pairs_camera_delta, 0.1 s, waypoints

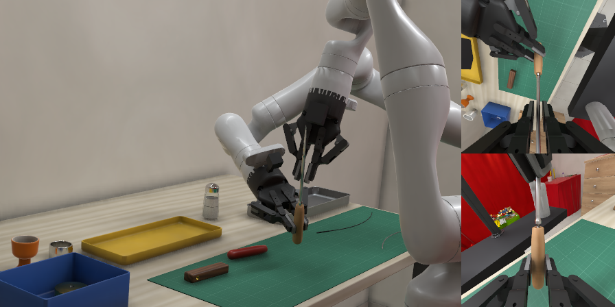R 127 134 1525, 39 57 -72, -92 24 -31, 18. L 140 28 1442, -30 95 -6, 90 27 -34, 13. Camera 501, 7 -98 -18

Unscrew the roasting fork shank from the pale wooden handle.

R: position x=+0 y=+0 z=+0 rotation rx=+0.3 ry=+0.3 rz=+0.0 grip=-18 | L: position x=+8 y=+2 z=-6 rotation rx=+0.2 ry=+24.3 rz=+19.8 grip=-13
